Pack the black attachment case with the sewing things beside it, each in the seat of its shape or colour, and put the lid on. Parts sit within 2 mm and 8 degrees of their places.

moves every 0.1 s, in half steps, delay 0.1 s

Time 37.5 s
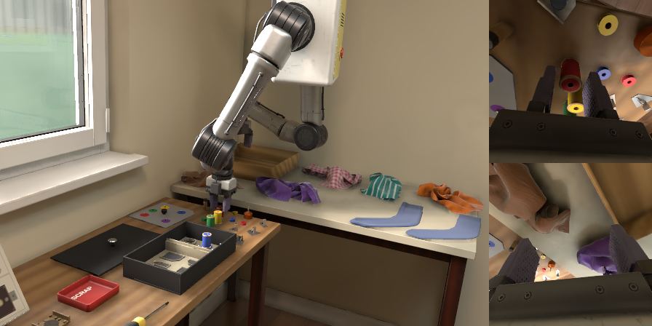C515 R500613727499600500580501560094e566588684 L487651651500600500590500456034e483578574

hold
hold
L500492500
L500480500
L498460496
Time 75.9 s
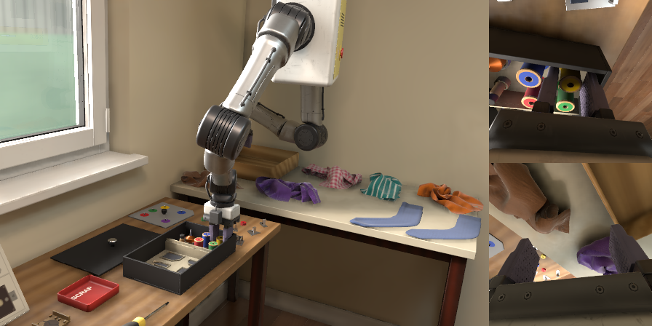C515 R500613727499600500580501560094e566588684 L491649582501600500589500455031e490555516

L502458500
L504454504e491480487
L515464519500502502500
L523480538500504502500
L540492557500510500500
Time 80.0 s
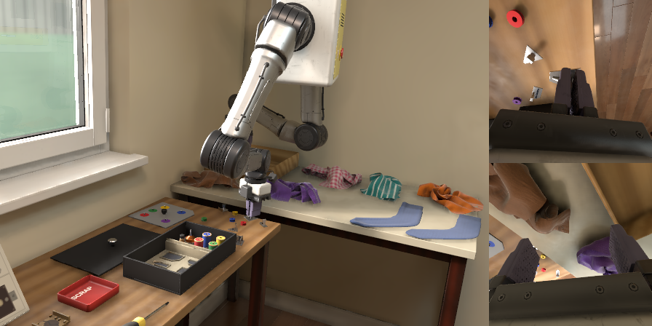C515 R500613727499600500580501560094e566588684 L513639613500600501568501427005e490571537

L445474410500488500500
L441484405500488500500
L439494405500486500500
L441498405498486500500
L441500405500488500500
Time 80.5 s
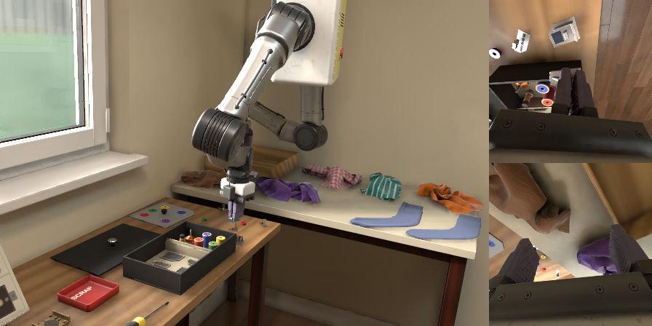C515 R500613727499600500580501560094e566588684 L498635590500600500576500435005e488554516

L441500403500488500500e494424441
L441500403500488500500
L441500405500488500500
L441500405500488500500
L441500403500486500500
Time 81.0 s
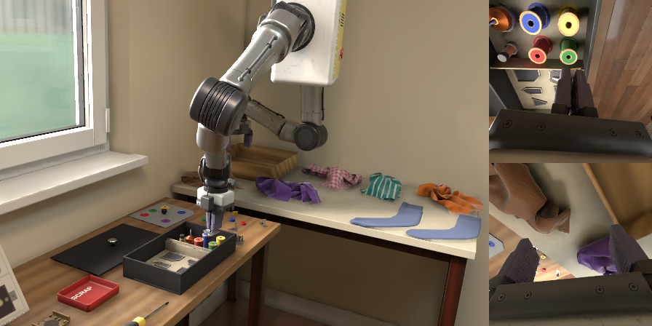C515 R500613727499600500580501560094e566588684 L483636565500600501582500443005e488536503

L439504403500486500500
L441510405498488500500
L445518410498488500500
L448528416500490500500
L457538431500492502500
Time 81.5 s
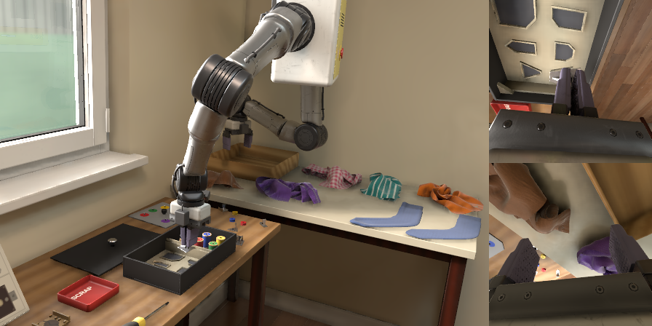C515 R500613727499600500580501560094e566588684 L468639542501600500588500453005e489527499

L470548452
L484548475500498500500
L495536490
L500518498
hold
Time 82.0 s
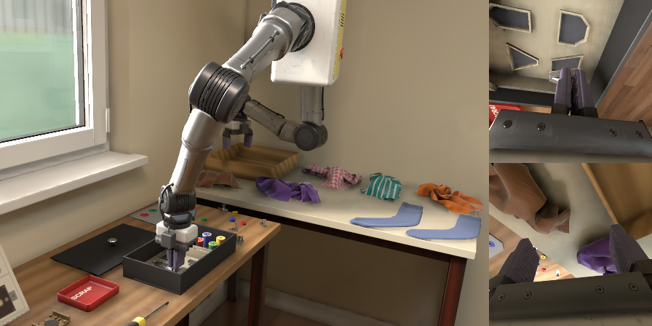C515 R500613727499600500580501560094e566588684 L464649535500600501589500455005e488532501

L500502500
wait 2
L500510500500498500500
L500522500
L500526500
L500522500500500502500
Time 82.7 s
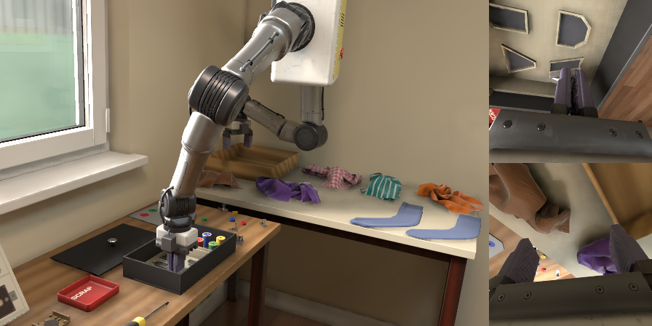C515 R500614727499600500580501560094e566588684 L464652535500600501590500456005e487535503

L500516498
L500514500
hold
hold
hold
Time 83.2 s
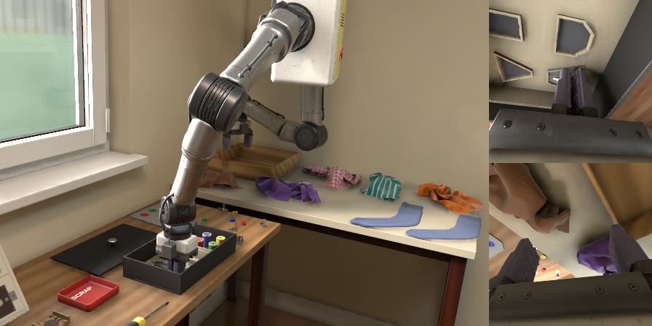C515 R500614727499600500580501560094e566588684 L464655535499600500590501456005e487537504

L500500498500500500517
hold
hold
hold
hold
hold
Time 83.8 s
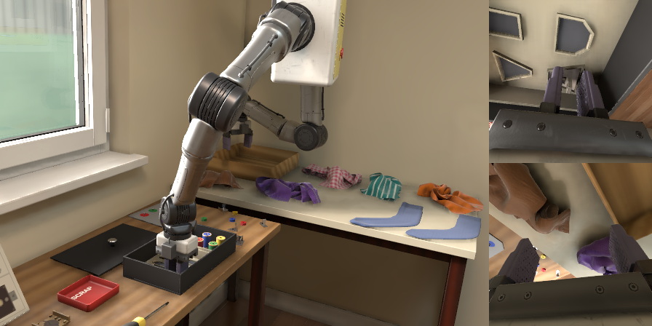C515 R500613727499600500580501560094e566588684 L464655535499600500590501456022e487537504

L500498500
L500486502
L500470502
L500452506
L503442514500500498500
L507444541
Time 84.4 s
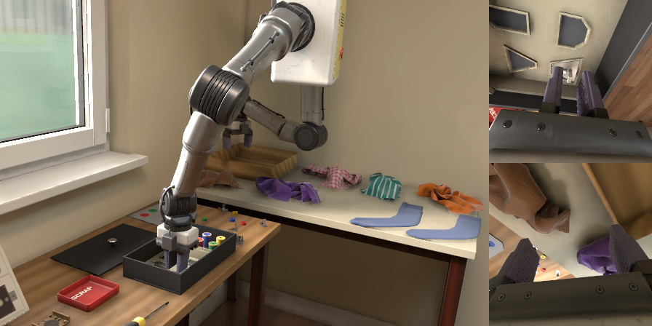C515 R500614727499600500580501560094e566588684 L464647536500600500590500456022e488531501

L511454567500500498518
L517468592
L518480604502500500500e482526521
L522490610504500498500e478538530
L520494610
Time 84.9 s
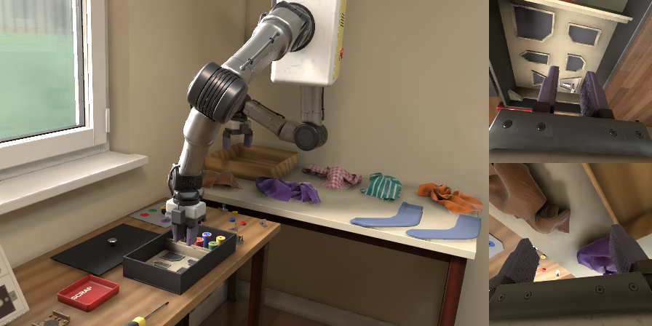C515 R500613727499600500580501560094e566588684 L468639558501600501590500456040e485534503

L520496610504500498500
L520500610504498498500
L520500610
L520500610502500498500
L520500610504500498500
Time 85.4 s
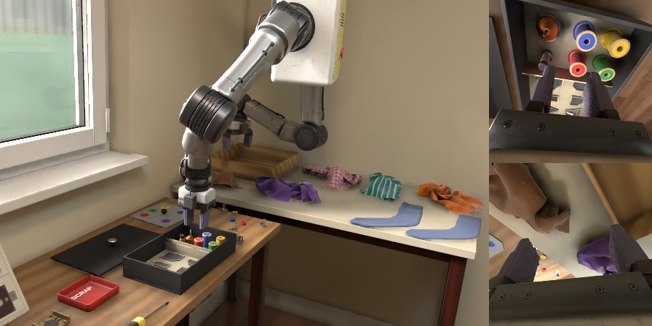C515 R500613727499600500580501560094e566588684 L474638586502600504590500456040e481548516

L520500610504500498500
L520500610504500498500e480554573
L520500608504500498500e480550579
L520500608
L520500610502498498500
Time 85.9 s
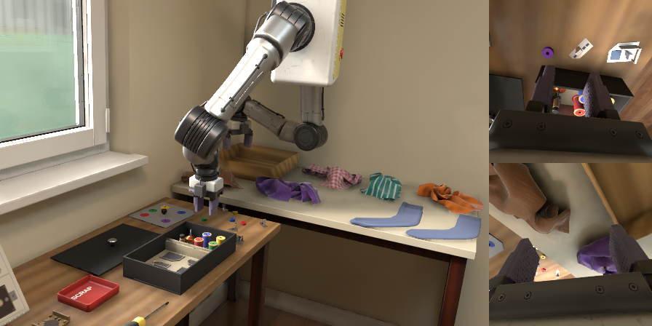C515 R500613727499600500580501560094e566588684 L479638614503600507590500456040e476561535

L522500610504498498500
L520500610504500498500
L520500608504500498500
L520502610504500498500
L522506608
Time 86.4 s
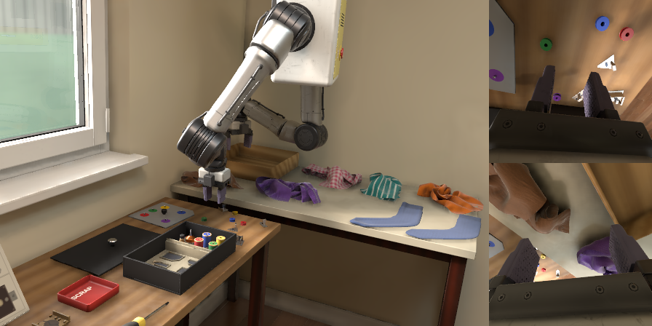C515 R500613727499600500580501560094e566588684 L484638642505599510590500457040e476572558

L522510608504500498500
L518518602
L517528594
L515540573502500500500
L510544549
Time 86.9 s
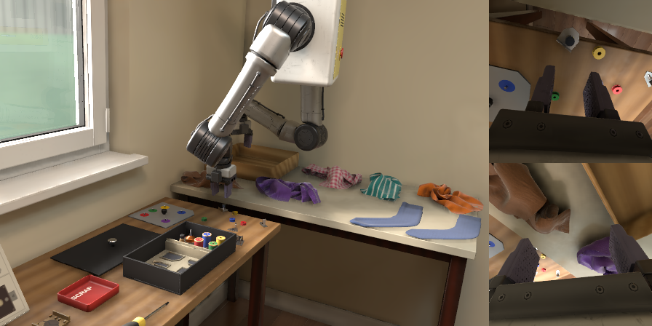C515 R500613727499600500580501560094e566588684 L489644667506599512590500457040e481577582

L502538520
L500524506
L500512500
hold
hold
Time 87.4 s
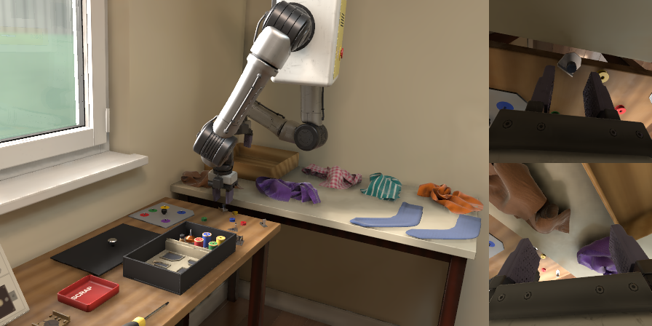C515 R500613727499600500580501560094e566588684 L490650669506599512590500457040e483578586

hold
L498516500
L500530500500498500484
L502532500
L502526500
L498514500
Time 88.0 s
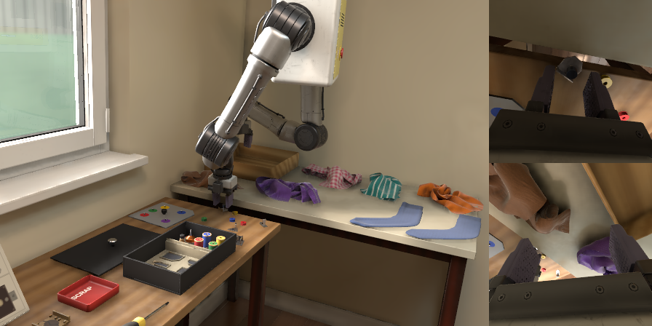C515 R500614727499600500580501560094e566588684 L490655669506599512591500458040e485579588

hold
hold
L500500500500500500476
hold
hold
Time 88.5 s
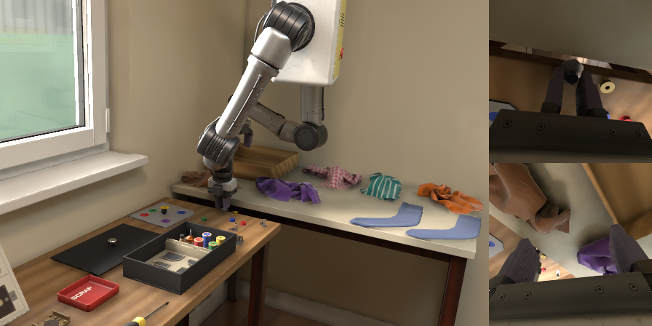C515 R500613727499600500580501560094e566588684 L489657669506599512591500458014e486579588

hold
L500492500e490496497
L500478500
L496456494500502500500
L497438482500506498500
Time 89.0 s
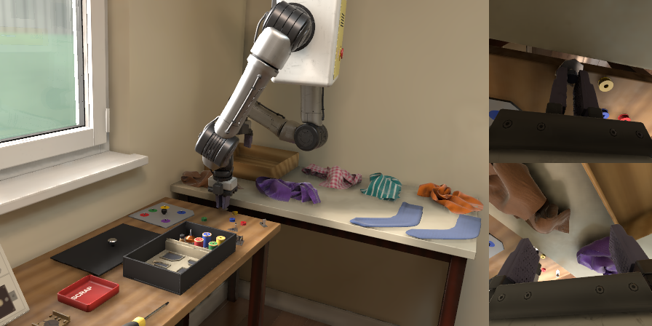C515 R500613727499600500580501560094e566588684 L489654669506599513591500458013e483578586

L493432465500510500500
L490436447500516500500
L487448427500520500500
L483460408500524498500
L480472396498526498500
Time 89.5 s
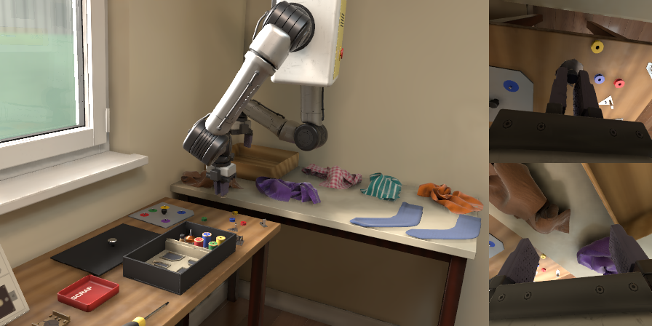C515 R500613727499600500580501560094e566588684 L487638657507599512585501447013e475573569

L480484390498528500500
L480494390500528500500
L480498388500528500500
L478500388500528500500
L478500390500528500500
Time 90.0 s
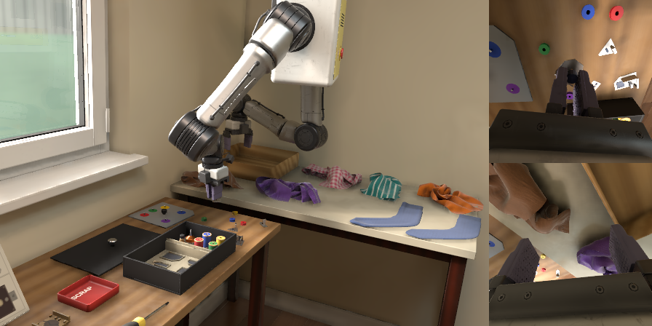C515 R500613727499600500580501560094e566588684 L482635629510599510569500428013e470562545

L480500390498528500500e492442419
L480500388498528500500
L478500388500528500500
L480500388500528498500
L480500388500526498500
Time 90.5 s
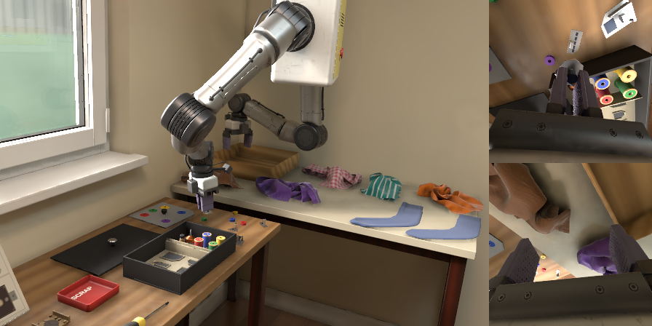C515 R500614727499600500580501560094e566588684 L476635601512599507549500413013e470547525

L480500390500526500500
L478500388498528500500
L480502390498528500500
L478504390500528500500
L480510388500528500500
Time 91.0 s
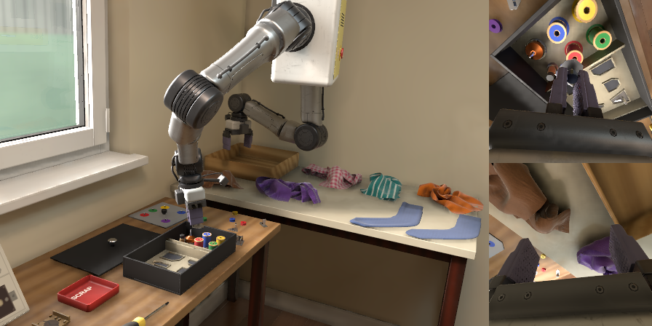C515 R500613727499600500580501560094e566588684 L471635573514599503527500404013e475533510

L480518394500526500500
L481528402500522500500
L484540423500516500500
L490550445500510500500
L494548471
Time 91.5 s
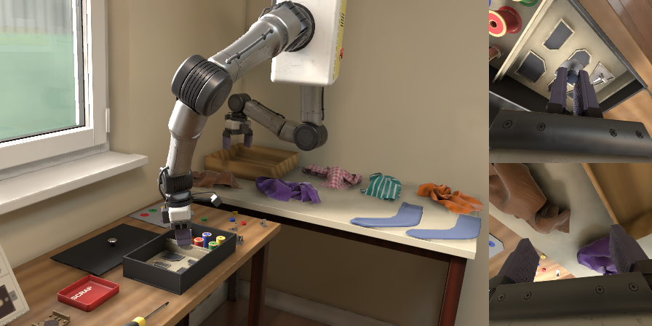C515 R500614727499600500580501560094e566588684 L466642548514599501508500400013e478530506

L497534488
L500518496
hold
hold
hold
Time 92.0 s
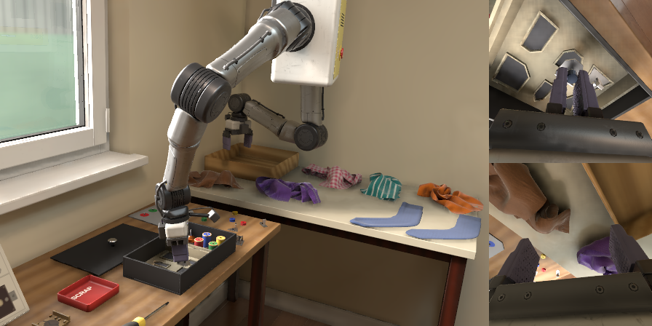C515 R500613727499600500580501560094e566588684 L466649546514599501507500400013e478533508

L500512500
L498524502
L500528502e489516517
L500522502
L500516498500498500500
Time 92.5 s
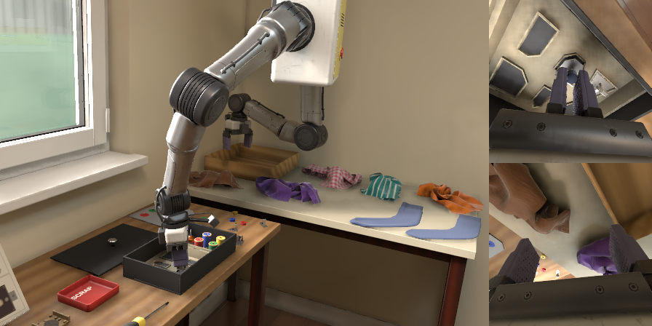C515 R500613727499600500580501560094e566588684 L466653546514599501507500400013e476536511

L500514500
hold
hold
hold
L500500500500500500517
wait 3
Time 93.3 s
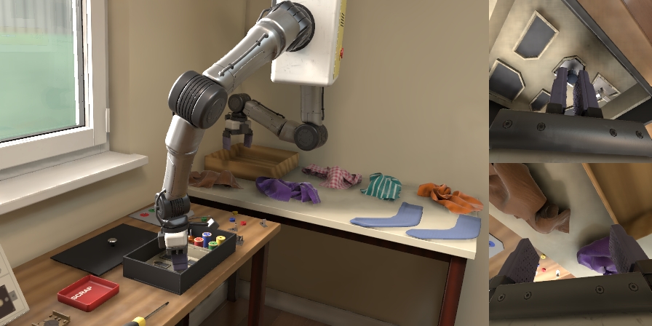C515 R500614727499600500580501560094e566588684 L466655546515599501508500400013e476537511

hold
hold
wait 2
L500498500
L500486500
L500468500
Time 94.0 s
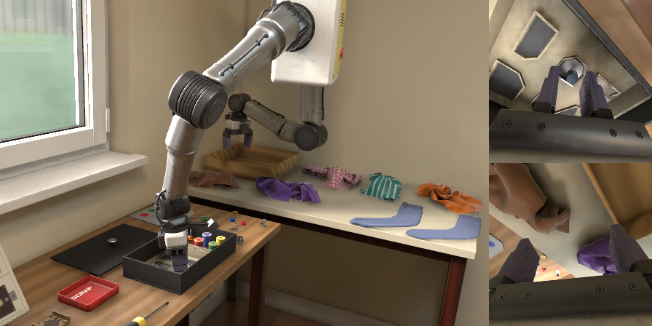C515 R500613727499600500580501560094e566588684 L466655546515599501508500400030e476536511

L500452500
L504444506
L516448525
L530458548500500500503
L547472572500498502500
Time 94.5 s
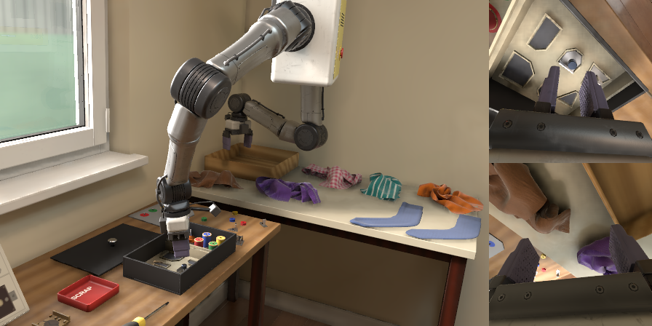C515 R500614727499600500580501560094e566588684 L468643549514599501508500400030e478529506

L556482586500494502500
L561490593500492504500
L561494595500490504500
L563498595500490504500
L561500595500490504500
